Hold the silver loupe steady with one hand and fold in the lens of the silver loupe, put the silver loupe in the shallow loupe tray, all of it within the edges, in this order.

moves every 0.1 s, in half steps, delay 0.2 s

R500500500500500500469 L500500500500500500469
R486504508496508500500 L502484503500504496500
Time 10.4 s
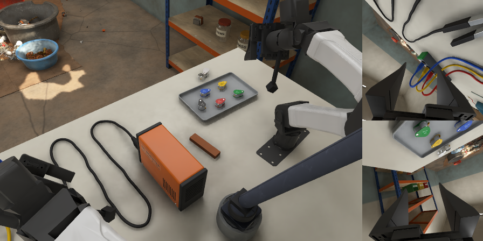C546 R566624446473553580404490475075 L435635328447557563467554423075

R466508521489518502500 L506458510502510487500
R440512532483530503500 L520430525503518477500
R422520541478540502500 L538414543505526466500
R405528544473546502500 L555416560504530460500
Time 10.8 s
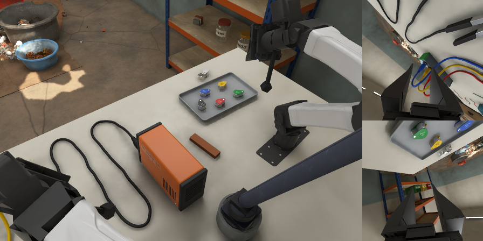C546 R561627449482560578402488486044 L437630330455561566467557425044

R399534545469548503500 L569424571505530457500
R398540541466550502500 L576432578503532456500
R400542535466550502500 L577432577503532458500
R406546529465548500500 L577430580503532458500
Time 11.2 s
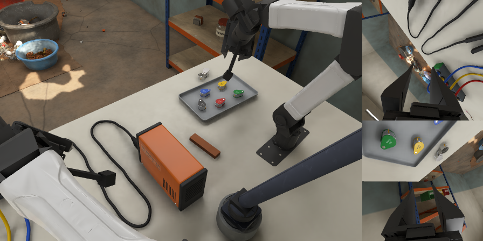C546 R543633458504573568403486520044 L448616342485567573470567432044

R412548525465544500500 L577430580503532458500
R432548518468540498500 L576432578502532457500
R452550513473534498500 L577430577502532457500
R473548505478528499500 L577434573503530458500
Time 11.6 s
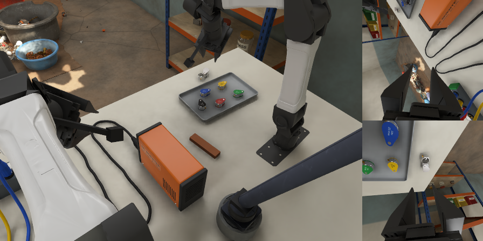C546 R526641464520585548414491551044 L461603357518565574475575439044

R484542500484520500500 L574436567502528461500
R487536498488516500500 L565446557500526465500
R491532501488514500500 L552454548500522469500
R495526503490512499500 L536468532498516478500
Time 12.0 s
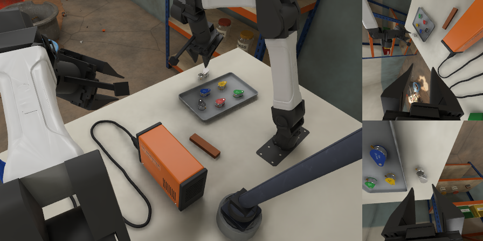C546 R522649464526590536423497563044 L474592370545556569483581444044

R497514502 L521482515
hold
hold
R501506502498502501500 L505496501
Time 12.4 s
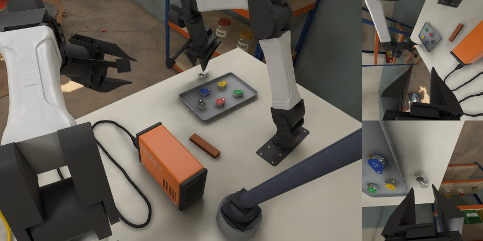C546 R521651465528591532425500566044 L478588374554553566487583445044

R508520502499496503500
R515538502501490502500
R520548497501490502500
R513542499501494502500
R507530503
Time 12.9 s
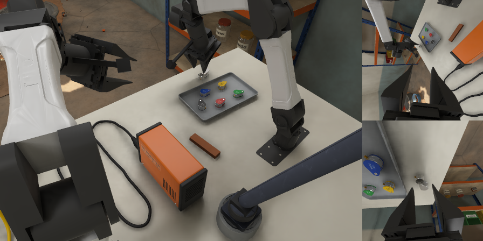C546 R523657465527591533423500564044 L478588374554553566486583445044

R503524505499498503500
R505518504
R505514501
R505514501498502501474
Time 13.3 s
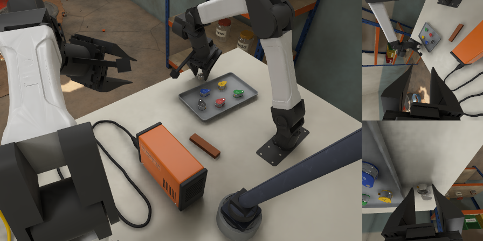C546 R524662465525591534421499562044 L478588374554553566486583445044

hold
hold
hold
hold
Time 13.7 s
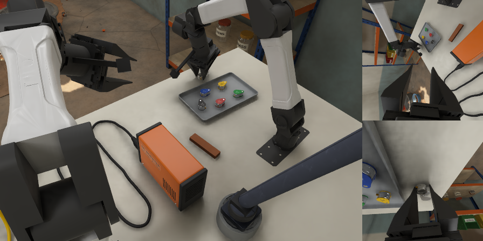C546 R523662466524591535421498562023 L478588374554553566486583445044

R510514494496500498493
R510514494496500498504
hold
R511514495
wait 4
R502486492501484502500
R496460486504466507500
R492430479508448509500
R487412475511438514500
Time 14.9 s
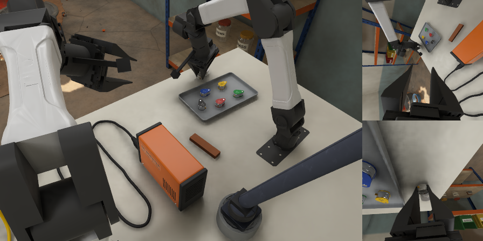C546 R523661464521591537416497554023 L478588374554553566486583445044

R482410459514430515500
R481424441513428513500
R481440427512428512500
R483448422512428512500
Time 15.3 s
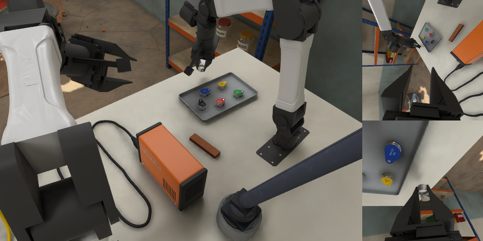C546 R521646457496589546402488514023 L478588374554553566486583445044

R482450417513428513500
R481450415513428513500
R482450413512426512500
R484450412512426512500
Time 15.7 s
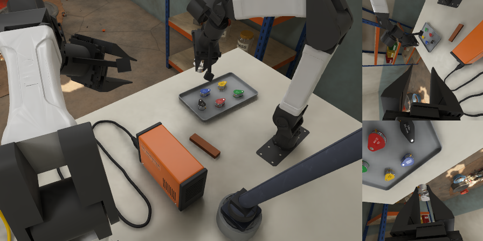C546 R518637442469585543407483468023 L478588374554553566486583445044

R485450413512428512500
R488448411512428512500 L507498503
R488446411512426512500 L517506508
R489444408512426512500 L527512517
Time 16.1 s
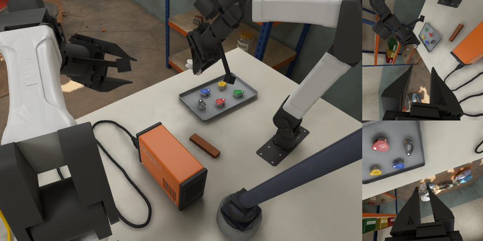C546 R515627426446579529433481429023 L478588374554553566487583445044

R487442410510426513500 L532520522498502497500
R485438411511428514500 L533522524498502497500
R486440412511430514500 L533522524497502495500
R488444416510434513500 L534524526497502495500
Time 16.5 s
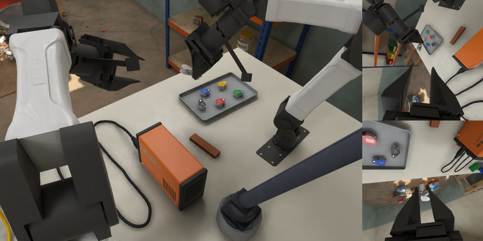C546 R513619410433574505474483405023 L484590377556551565487583446044

R490454426509442511500 L534524526497502495500
R491462440507452508500 L534524526497502495500
R494472455505462504500 L531522523498502497500
R494478466502472503500 L524522520498502497500
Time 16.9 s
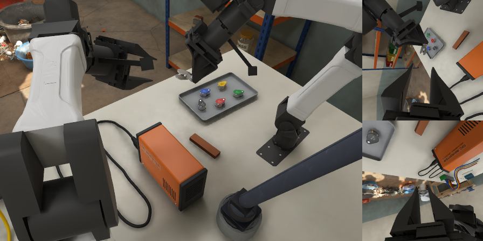C546 R511611396431571484511488401023 L490592381559549564489583446044

R495482473502476503500 L523520519
R496482474502480503500 L522518517496502498500
R497486480500486504500 L517514513
hold
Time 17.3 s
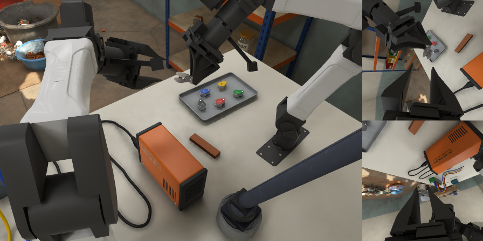C546 R510609391433570475526490404023 L494594384561548563490584446044

hold
hold
L509512506512502504500
L519518507525506510500
L525528506534508514500
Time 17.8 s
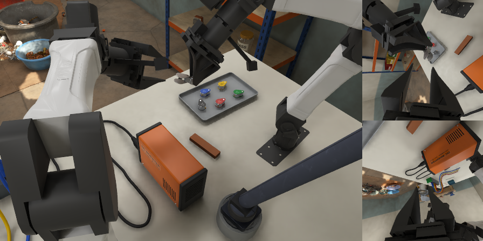C546 R510608391434570474527490404023 L495595385561548563490584446044

L526528508538510517500
L527522509537510515500
L526518512532508514500
L527520514
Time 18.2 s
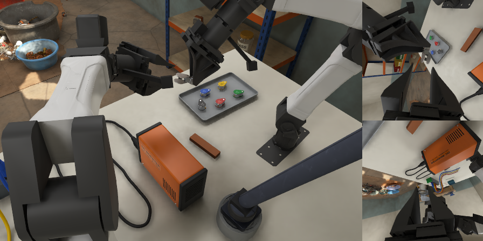C546 R510608391434570474527490404023 L499601387561540568480591464044

L525522515507502503500
L518518510
hold
hold
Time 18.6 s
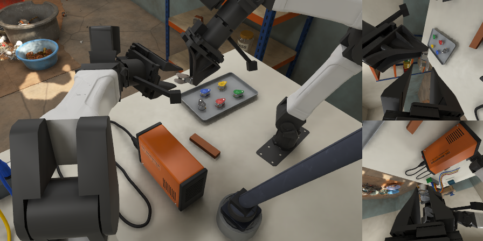C546 R510608391434570474527490404023 L504603390562535571476594475044

L502516503496498500468
hold
hold
hold
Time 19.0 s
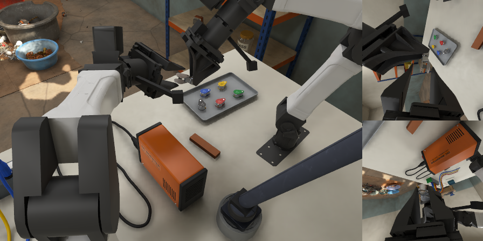C546 R510608391434570474527490404023 L504603390561535571476594475031

hold
hold
R497492495499496503521 L505510501499502498492
hold
hold
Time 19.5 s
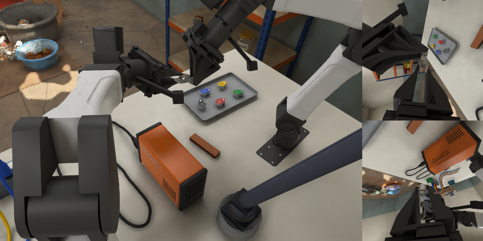C546 R510608391434570474527490404027 L504604390561535571475593474018

hold
R505496501499502503500
R519504512495512503500
R530512522496514505500
R532518534498504504500
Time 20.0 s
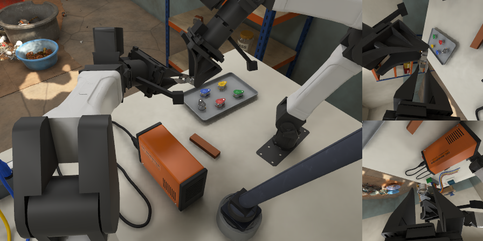C546 R511608391433570474526490404044 L504604390561535571475593474017

R517514539503490505500
R495508543506482506500
R481502530507478503500
R470492512507476503500
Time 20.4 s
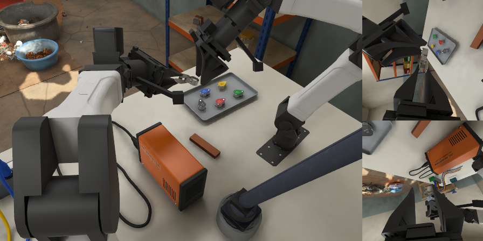C546 R515610398430567475526492404044 L504604390561535571475593474017

R470480490508478505500
R472470473507482512500
R476468456507482512500 L505508501
R469468449505480511500
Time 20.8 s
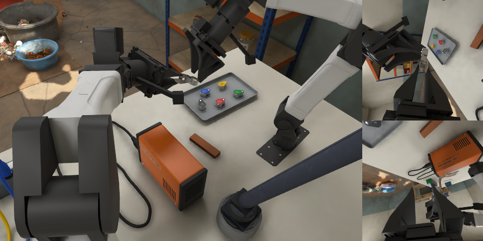C546 R512611400434569470538496407044 L504604390561535571475593474017

R462468453502482511500
R458468465
R459472476502494508500
R463476485
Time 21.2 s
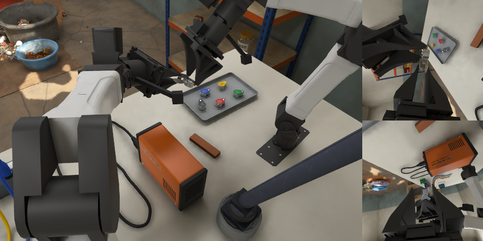C546 R508608392436569465547499412044 L503604390560536572475593474017

R469480491
R471482494
R475482494
R481486495
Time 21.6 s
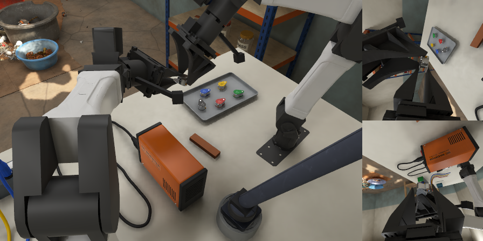C546 R504605389436569465548501412044 L503604390560536572475593474017

hold
R490492499499502503500
R490492499499502503474
hold
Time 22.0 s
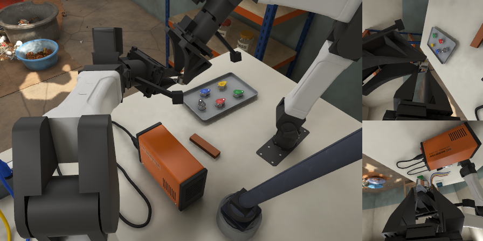C546 R502604389436568465549501413044 L503604390560536572475593474017

hold
hold
hold
R495494499501498502492
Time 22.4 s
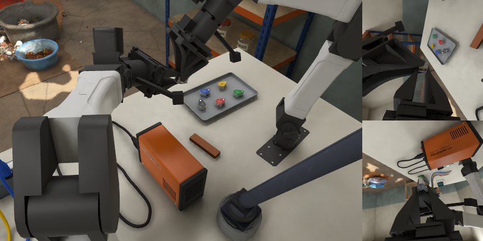C546 R502604389435568466547501412024 L504604390561536571475593474017

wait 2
L505508501498502497516
hold
L505508504499500498500
hold
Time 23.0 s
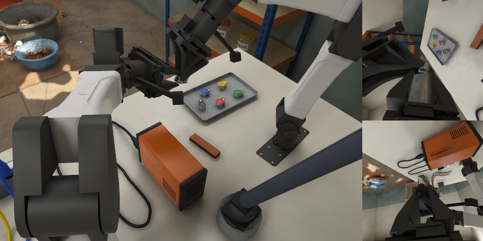C546 R502604389435568466547501412024 L504604390561535571476593474033

L490496495500500500500
L467476480504500502500
R502502508500506500500 L446466458
R518514526498524497500 L433462433
R535532546497542490500 L437464424504500500500
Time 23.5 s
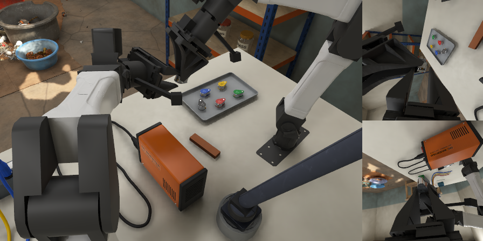C546 R502604389435568466547501412024 L501604388561536570475593473033

R551544568496558486500 L451474424
R555550579495566484500 L465488435
R558552584495570484500 L474496450
R560554587495572484500 L479496461
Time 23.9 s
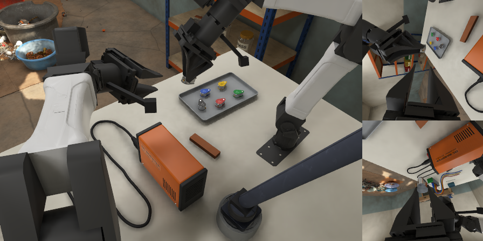C546 R509611398434573483520496402024 L489598376560535572475594476033

R560554587496572486500 L482494467500500500500
R558556587495572484500 L488492472
R559562588494572483500
R560562587495572480500
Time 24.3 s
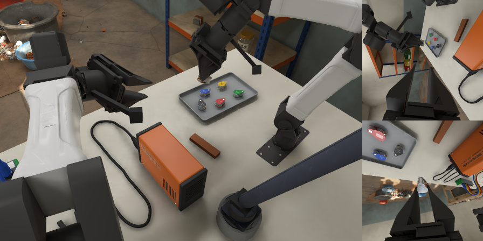C546 R521622414442581509475492404024 L485597369560536571475593475033

R561562585495572480500
R560562578493570481500
R558566572494570483500
R549566557494562483500
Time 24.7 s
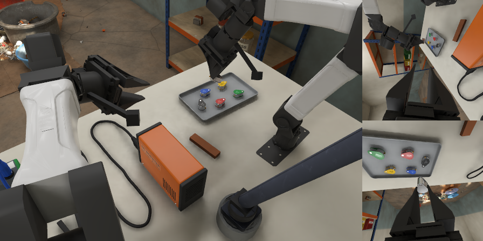C546 R532632430461588529434495425024 L485597368560536571475593475033

R536566539496552486500
R523558526497542488500
R517548516499532491500
R512538512499524494500
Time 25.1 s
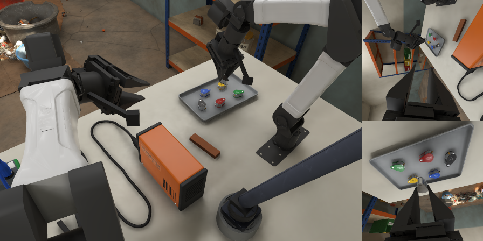C546 R540644439483592536411501455024 L485597368560536571475593475033

R512534509499522494500
R510528508499518494500
R508518505
hold
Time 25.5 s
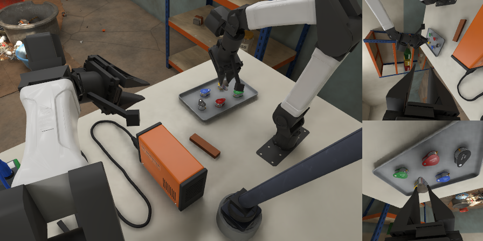C546 R542650441492592537405504468024 L485597368560536571475593475033

hold
R504526502502510499500
R502542503503516498500
R504546502
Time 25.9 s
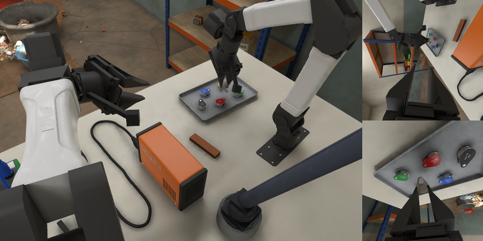C546 R542651441493593537405505470024 L485597368560536571475593475033

R504538502
R501530502502502499500
R500526500
R502518499
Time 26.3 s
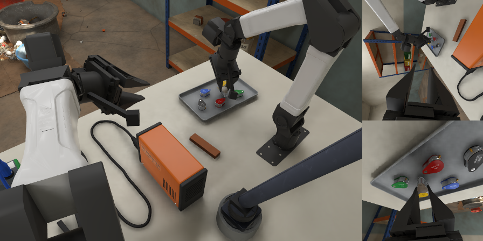C546 R542658441496592539403506476024 L485597368560536571475593475033

hold
hold
R502514499501502497511
hold
hold
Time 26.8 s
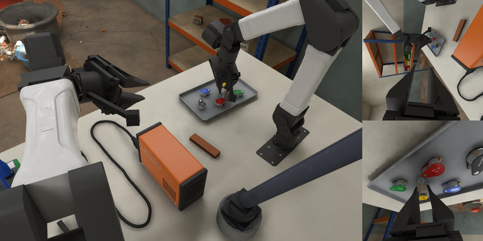C546 R542659442496592539403506477032 L485597368560536572475593475033

hold
R502492499500500500500
R498460501501500502500
R497424499502500503500
R493398497
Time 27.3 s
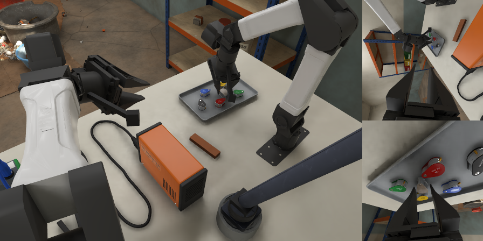C546 R542658441497592538403507477035 L485597368560536572475593475033

R493394492
R498402485
R501418483
R503432482
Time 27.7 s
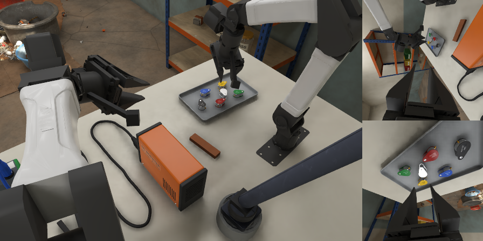C546 R542641440496592539403505477035 L485597368560536572475593475033

R502444487
R501454490
R500460493
R500462493
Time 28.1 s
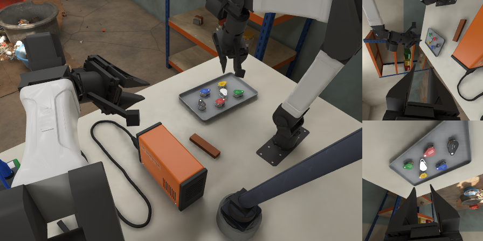C546 R542632437496592539403505477035 L485597368560536572475593475033

R500468496
hold
hold
hold
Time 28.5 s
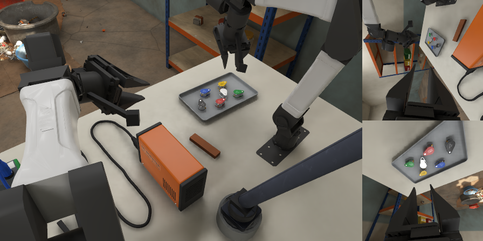C546 R542628436496592539403505477035 L485597368560536572475593475033

hold
hold
hold
hold
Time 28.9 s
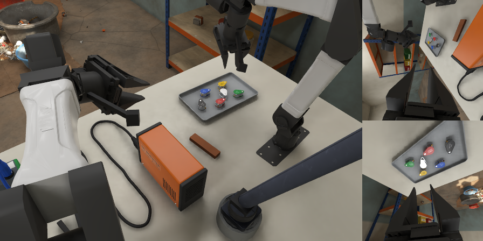C546 R542628436496592539403505477035 L485597368560536572475593475033

hold
hold
hold
hold
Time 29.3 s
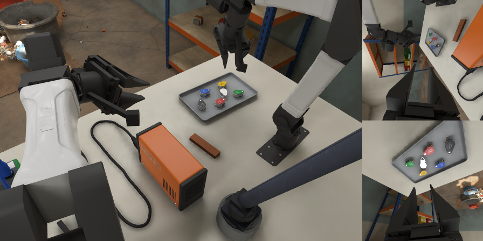C546 R542628436496592539403505477035 L485597368560536572475593475033

done
